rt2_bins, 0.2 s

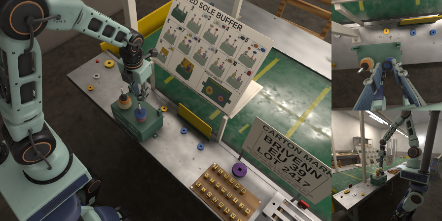R 420 22 230, 8 2 -100, 19 -98 0, 28. Base. Camera 36 -508 1060, 40 41 -82, 72 -70 0

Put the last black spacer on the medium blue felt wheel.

0 118 122 132 128 128 128 223 128 128 128
